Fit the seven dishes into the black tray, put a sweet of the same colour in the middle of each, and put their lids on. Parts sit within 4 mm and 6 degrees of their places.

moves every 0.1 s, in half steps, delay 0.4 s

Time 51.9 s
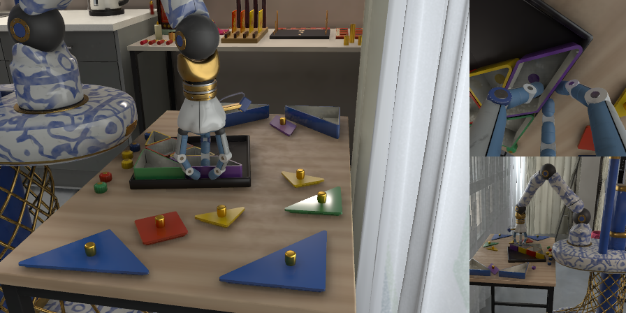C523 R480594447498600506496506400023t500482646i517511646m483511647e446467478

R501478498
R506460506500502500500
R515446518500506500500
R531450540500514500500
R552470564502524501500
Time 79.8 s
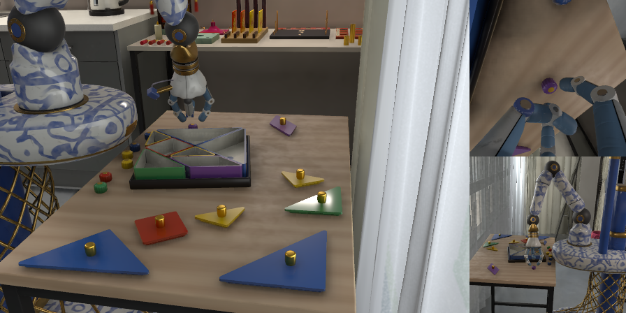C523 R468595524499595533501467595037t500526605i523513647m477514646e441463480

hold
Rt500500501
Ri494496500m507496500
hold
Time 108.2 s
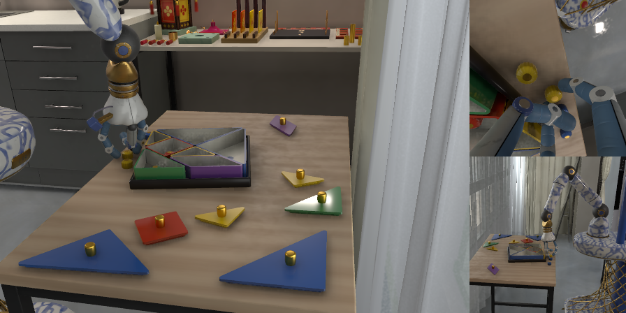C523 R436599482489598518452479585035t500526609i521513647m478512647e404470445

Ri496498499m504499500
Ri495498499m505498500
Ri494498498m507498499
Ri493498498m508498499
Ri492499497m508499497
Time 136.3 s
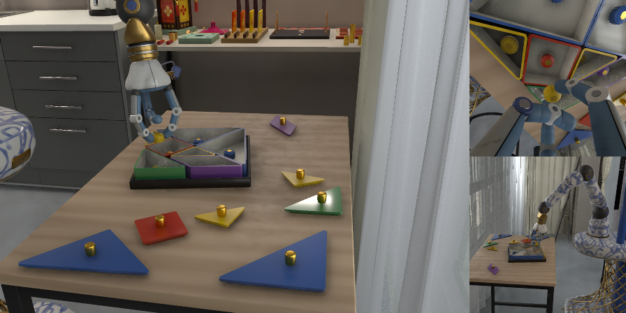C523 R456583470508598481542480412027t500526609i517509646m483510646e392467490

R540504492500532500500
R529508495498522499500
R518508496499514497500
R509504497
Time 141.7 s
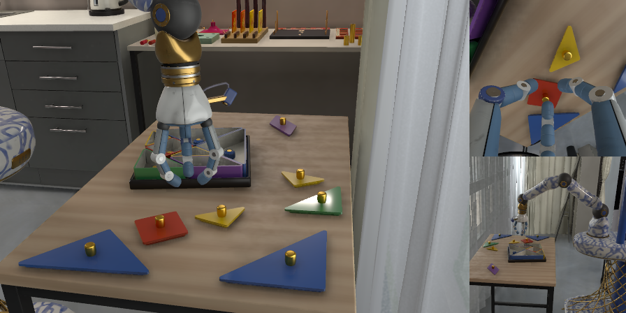C523 R477582414500600492513492401032t500476647i521512646m479512647e415481459

R501510401506492500500
R503516415504494499500
R503522442502496501500
R501522466
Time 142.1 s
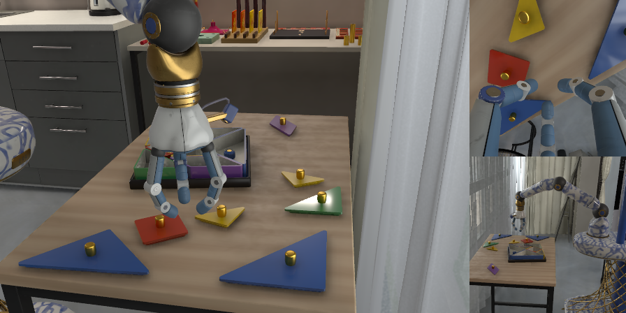C523 R478583390499600497520497402032t500476647i521512646m479512647e418489441

R500514487501498498500
hold
R500500500
hold
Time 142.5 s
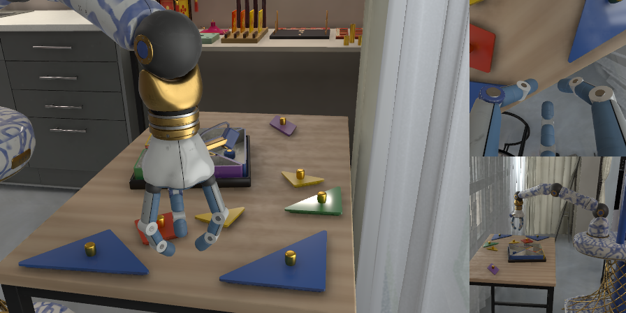C523 R478587375499600500525501403032t500476647i521512646m479512647e419501426

hold
B505502500
B512505500
B521509500
B528512500
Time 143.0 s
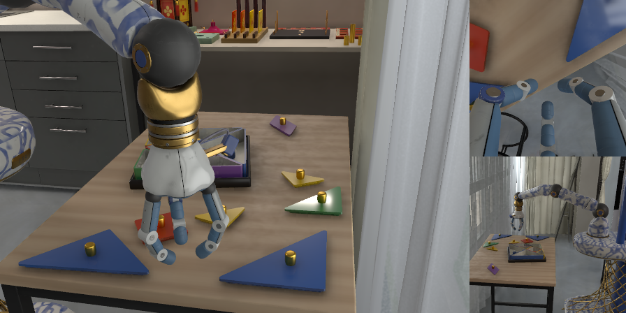C523 R478588374499600501525501403032t500476647i521512646m479512647e419503424

B534514500
B537515500
B538516500
B537516500
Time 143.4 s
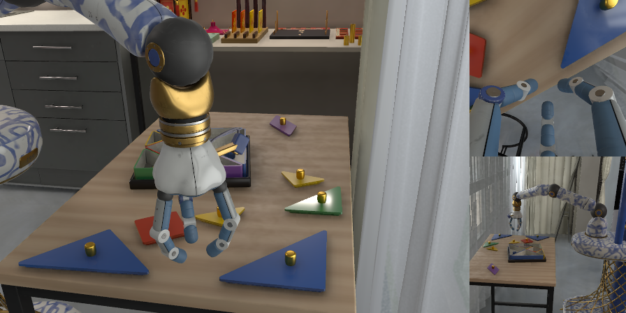C523 R483588375500600501525501403032t500476647i521512646m479512647e424503425

B533514500
B527511500
B519508500
B511505500
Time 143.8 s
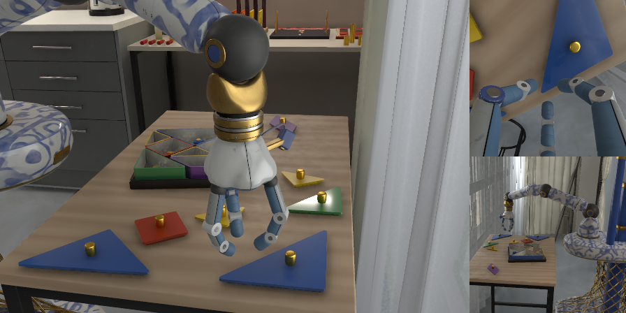C523 R500588378500600501525501403032t500476647i521512646m479512647e440503428

hold
hold
hold
hold
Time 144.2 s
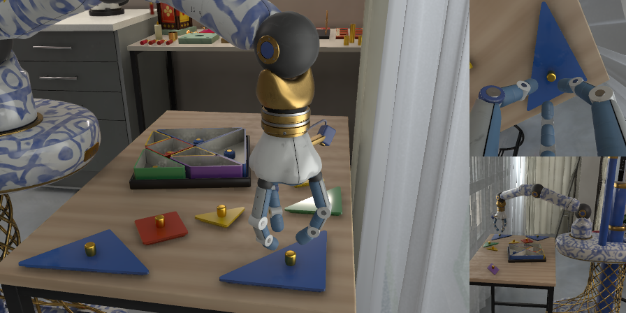C523 R513588380499600500525501403032t500476647i521512646m479512647e453503430

hold
R502510501t500505500i496498500m505498500
R504520501
R504530499t500505500i496498500m505497500
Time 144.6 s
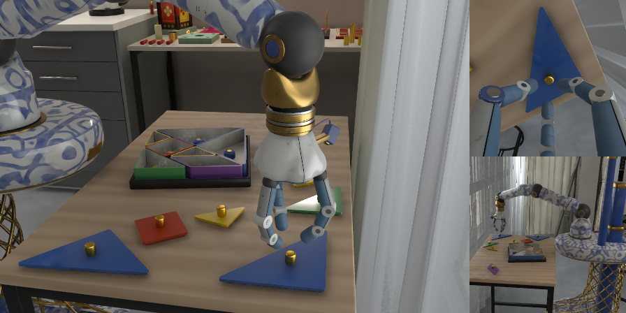C523 R513588380499600500525501403032t500476647i521512646m479512647e454503431

R504536499t500505500i496498500m505497500
R502532501t500505500i496498500m505497500
R500522500t500505500i496497500m505497500
R500510500t500505500i496497500m505497500
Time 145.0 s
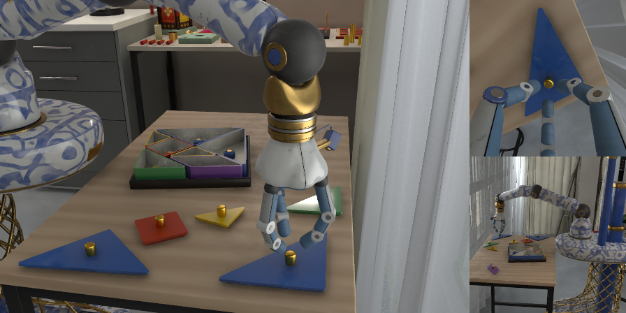C523 R514591381499600501525501403024t500480647i518511646m483510647e454504430

Rt500501500i496497500m501499500
Rt500501499i499499499m502498498
R499498502t500506497i493496496m508495495
R499486502t500511494i487493492m515492491
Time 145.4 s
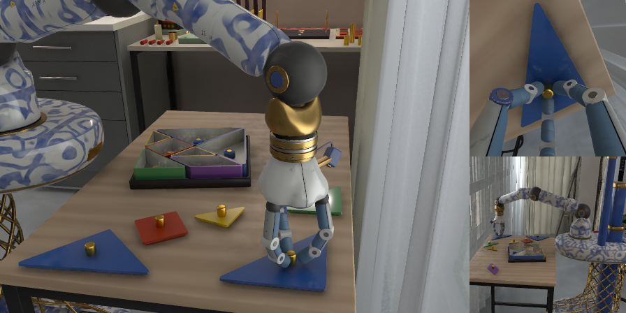C523 R514597380499600501525501403014t500486647i514508647m488507647e455508430

R499470504t500510495i489494493m512493493
R496448511500502500500i489494494
R490432522500504500500
R482430547500508500500t500510495i488493493m513492492
R476442572500512500500t500511494i486492492m514491491
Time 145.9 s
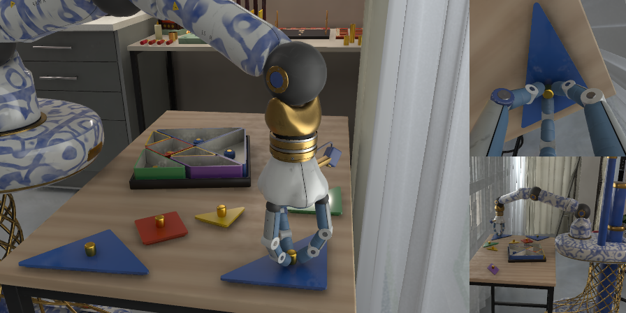C523 R514596381499600501525501403011t500487646i512507646m489507646e455508430

R469462591499514502500t500512494i485491491m516490490
R466482600499514502500
R465494604499516502500
R465498604502516501500i484492491
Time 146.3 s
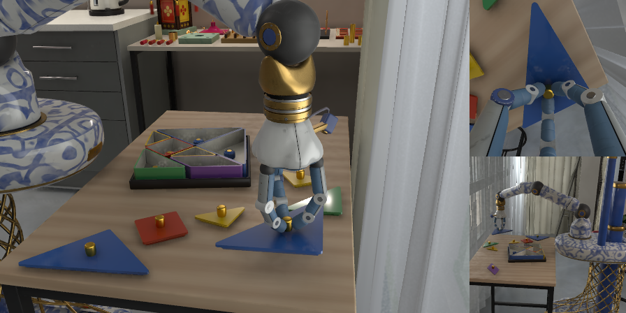C523 R512583386500600500522500402010t500488646i512507646m489507646e453496436

R466500602502516501500
R464498602501516503500
R465498604501516503500
R465498604502516501500e468470563
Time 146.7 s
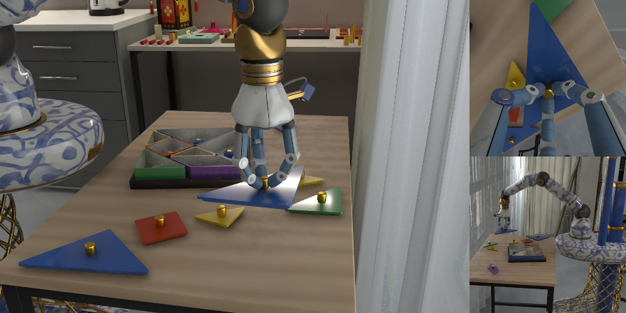C523 R505578407500600499511499401010t500488646i512507646m490506646e447479452

R466500602500516500500e466472563
R466498602499516502500
R466498602501516503500
R466498602502516501500
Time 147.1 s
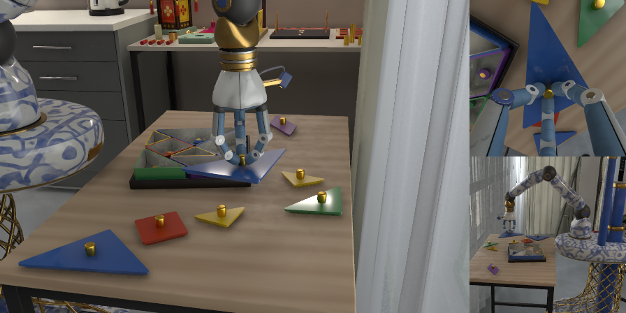C523 R497578429500600500499500400010t500488646i512507646m490506646e440470465

R464500602502516501500
R464500602501516503500
R466498602501516503500
R466500602500516500500
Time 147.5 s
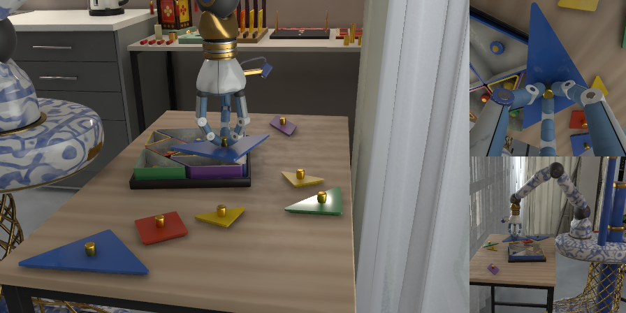C523 R489578451500600500487500401010t500488646i512507646m490506646e432464477

R466502594500514500500
R470504583502512501500
R480506561502510501500
R487508538
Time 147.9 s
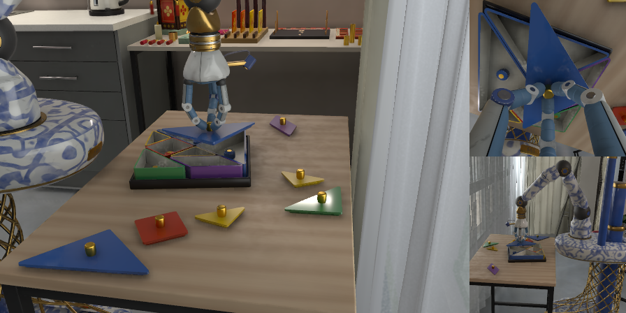C523 R482578473499600500475500403010t500488646i512507646m490506646e423461486

R494506519
hold
hold
R501498498500502500500m515490491
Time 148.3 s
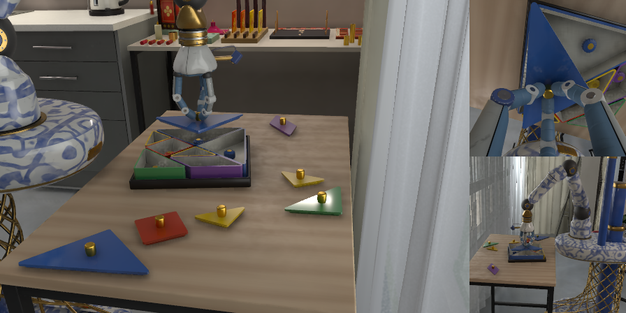C523 R475579490500600500466500406010t500488646i512507646m490506646e417460493

hold
hold
R501510498502502501500
R499520497502506501500
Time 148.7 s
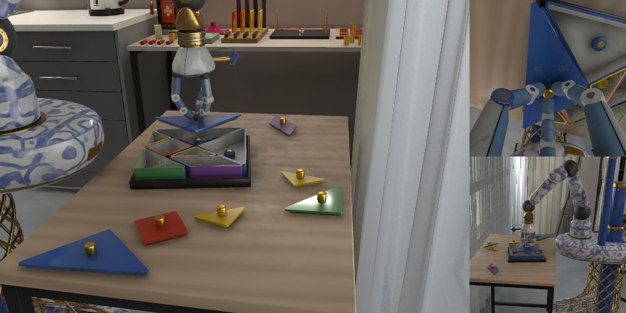C523 R474580492499600500466500406010t500488646i512507646m490506646e417460494

R499526497500506500500
R498524499
R500520500
R500514500
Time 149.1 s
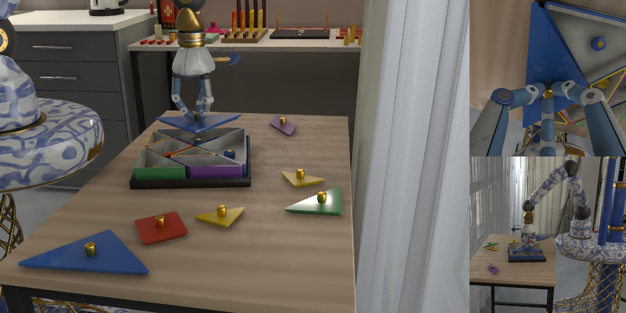C523 R474581492499600500464500407010t500488646i512507646m489506646e418460494

R500508500
hold
hold
Rt500506497i492495496m508495496
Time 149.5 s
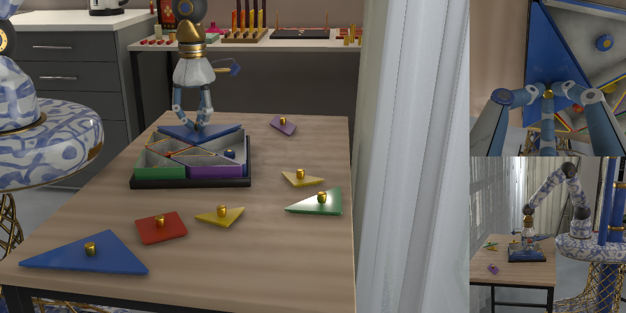C523 R474586492499600500462500408010t500488646i512507646m489506646e421463496

Rt500501500i499500500m501500500
Rt500499500i501500500m499500500
R500502500t500499500i501501500m499501500
Rt500498499i502501499m498501499
Rt500497500m498501500
Rt500490500i508505500m491505500
Rt500492500m492504500
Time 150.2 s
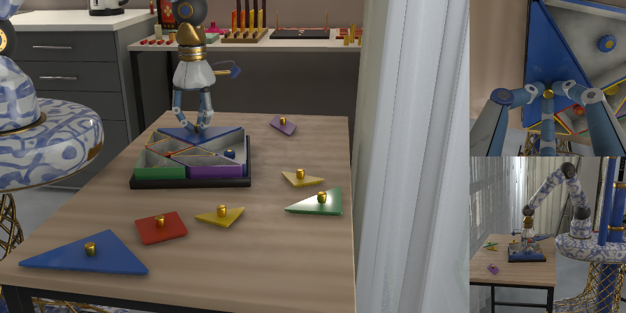C523 R474587492499600500462500408013t500486647i513508646m488507647e421463496

Rt500494500i505503501
hold
R500490500
R500476500
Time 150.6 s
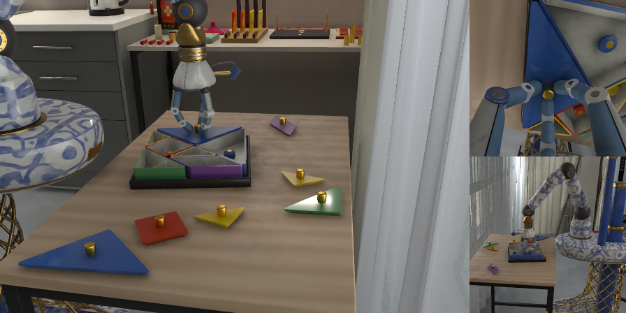C523 R474588492499600500462500408024t500480646i518510646m484510647e422463496

R511462506500498500500
R528454518500494500500
R552458532500488500500
R575474548500484500500
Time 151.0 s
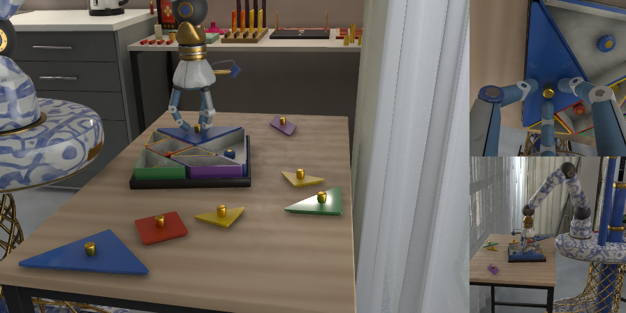C523 R474586492499600500462500408032t500476646i521512647m479512646e421463496

R589490555500482500500
R592496558500480500500
R592500558500480500500
R592500560501480498500
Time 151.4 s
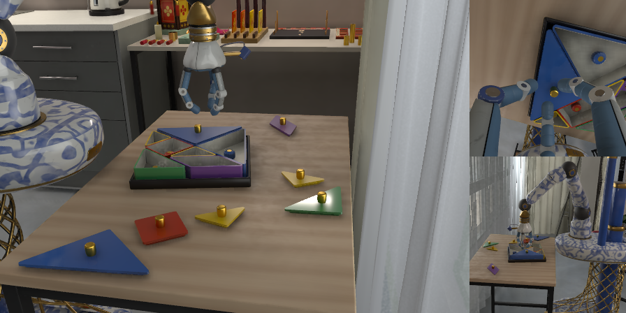C523 R480578496499600501466500406032t500476646i521512647m479512646e419462496

R592504560501480498500
R590510558503480499500
R586522552503482499500
R573538546501486498500
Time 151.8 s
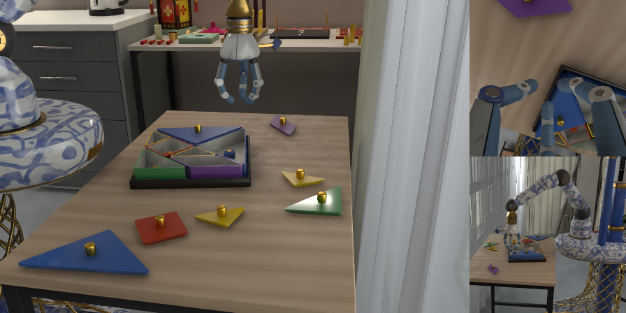C523 R502577510498600499482499402032t500476646i521512647m479512646e431473502

R552544532501490498500
R528542518503494497500
R511530506
hold
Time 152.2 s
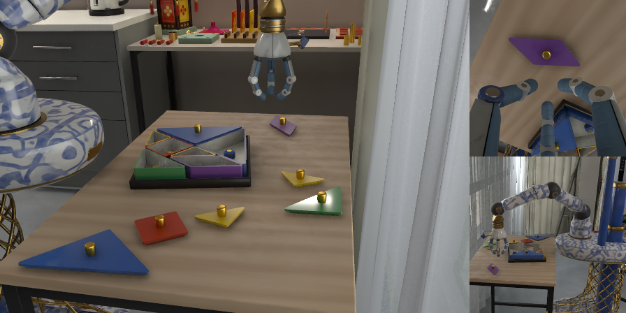C523 R519579521498600499494499400032t500476646i521512647m479512646e444491505

hold
R500500500500500500500
hold
hold
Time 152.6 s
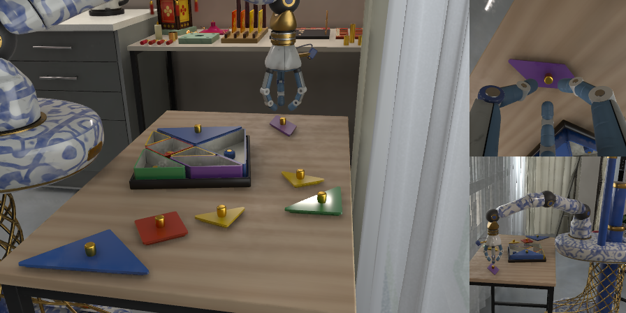C523 R526588526499600500499500400032t500476646i521512647m479512646e451503505

R501510498t500504500i496497500m504498500
R503520499
R504530501t500504500i495497500m504498500
R502534501t500504500i495498500m504498500
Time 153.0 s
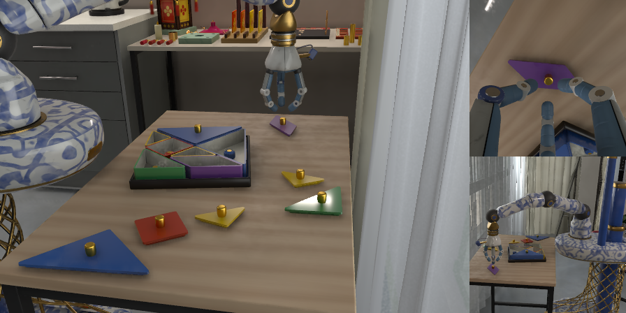C523 R526588526499600500499500400032t500476646i521512647m479512646e451504505

R500530500t500504500i495498500m504498500
R500522500t500504500i495497500m504498500
Rt500504500i495497500m504498500
Rt500504500i495497500m504498500
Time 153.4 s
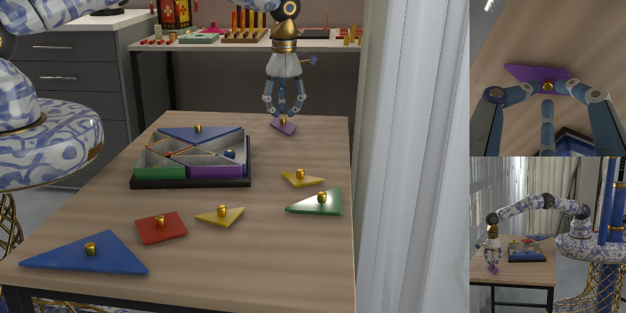C523 R526593526499600500499500400023t500480646i517509647m483510646e452506505

Rt500504500i499499499m502499500
R500498500t500503499i495497497m504497498
R500488500t500507496i489494493m511494494
R499472497t500511493i483490489m516491489
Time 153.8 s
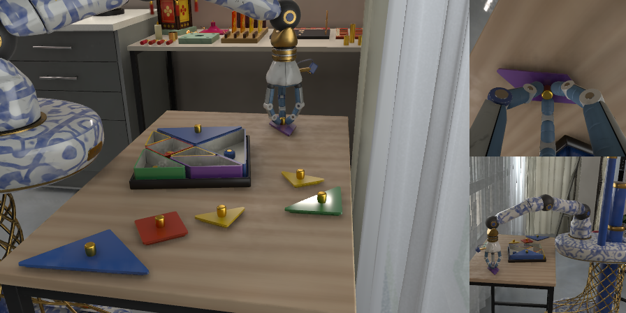C523 R526597526499600500499500400014t500485646i512507647m486508647e452509505

R494452492500496500500t500512493
R487438481500492500500
R475434462500482500500m515491491e470428494
R462438443500474500500
R453458427500468500500
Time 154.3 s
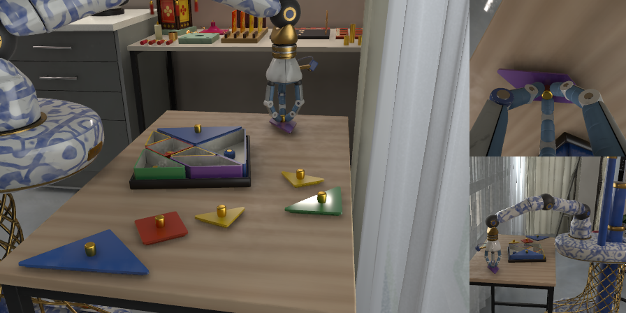C523 R526594526499600500499500400010t500486646i510506646m488507646e452507505

R449480420500464500500
R448492417497464501500
R446496416497464501500
R446498416499462502500
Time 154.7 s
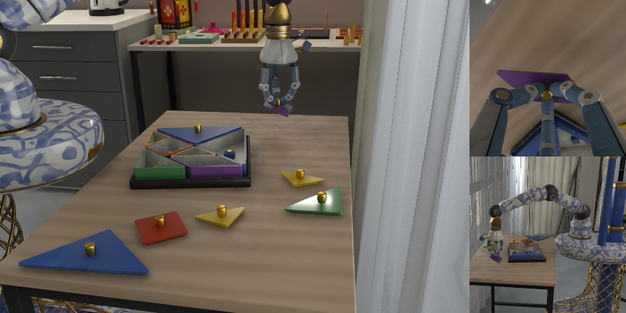C523 R522581518500600500512500401010t500487646i510505646m488507646e446492503

R448500417499462502500
R448500417499464502500
R448500417499464502500
R446498416500464500500
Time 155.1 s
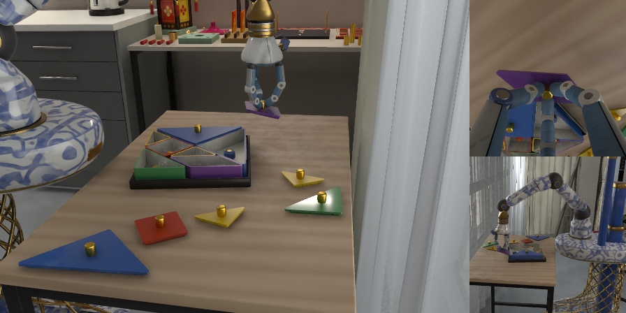C523 R510578500500600500538500407010t500487646i510505646m488507646e439477495

R448498417500464500500
R445500418499464502500
R447502419497464501500i484492491
R451502425497466501500
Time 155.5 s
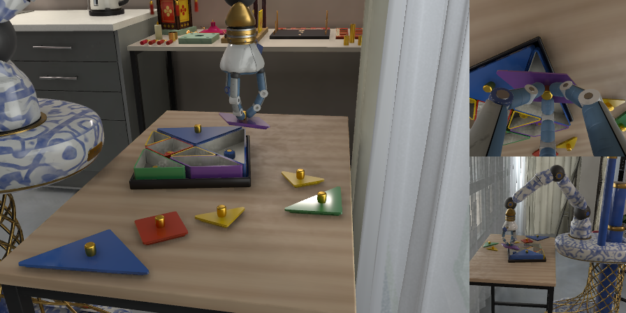C523 R499578482500600501562501421010t500487646i510505646m488507646e434467485

R459504434499470502500
R470506452499478502500
R480508470500486500500
R490506486
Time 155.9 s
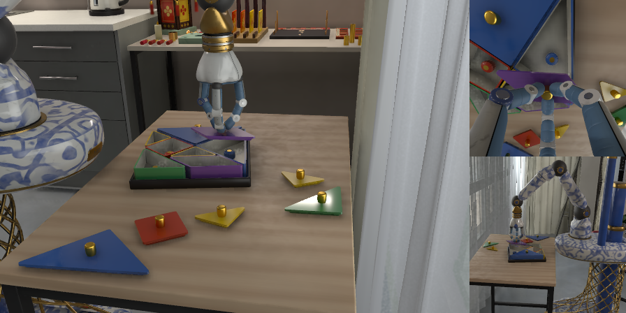C523 R488579465500600501580500441010t500487646i510505646m488507646e428461474

hold
hold
hold
R502510501498502499500
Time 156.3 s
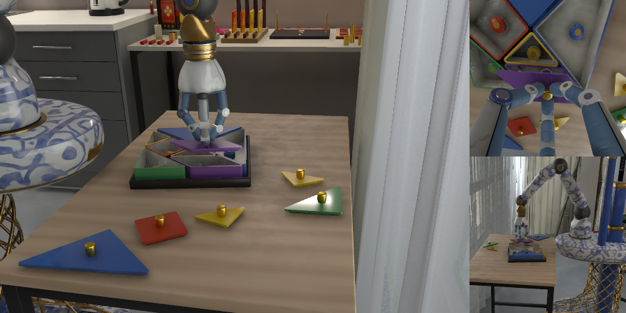C523 R481580454500600501590501455010t500487646i510506646m488507646e426459468

R501520503498504499500
R501526503
R500526500500502500500
R500522500
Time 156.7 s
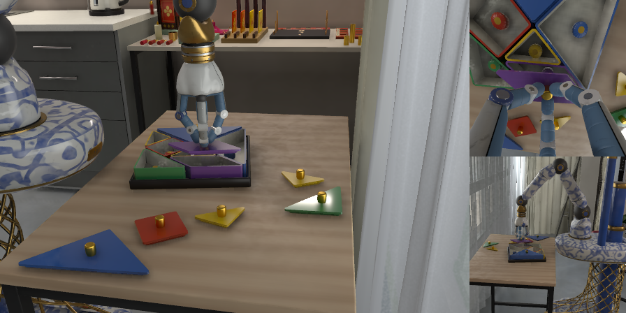C523 R480580453499600501590501456010t500487646i510506646m488507646e426459468

R499516502
hold
hold
hold
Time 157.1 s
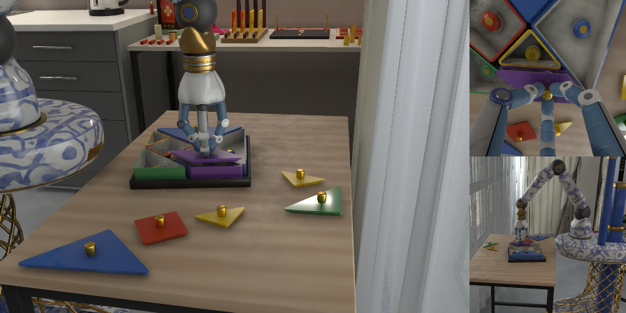C523 R481586453500600500589500454010t500487646i510506646m488507646e429461468

R500500500t500506497i492496496m508495496
Rt500499500i499500500m501500500
Ri501500500m499500500
Rt500499500i501501500m499501500
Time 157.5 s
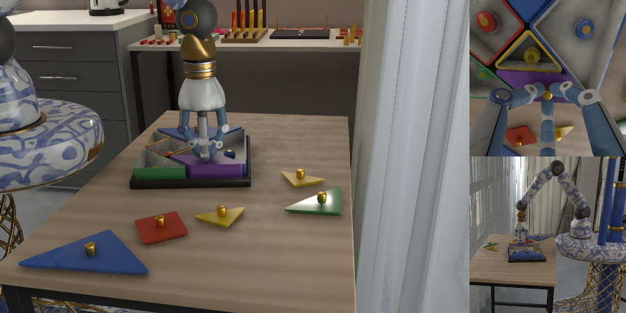C523 R481588454500600500589500454010t500487646i510506646m488507646e431462468

Rt500498500i502501500m498501500
Rt500497500i502501500
Rt500492500i509506500m493504500
Ri508505500
Rm495503500
hold
R500492500
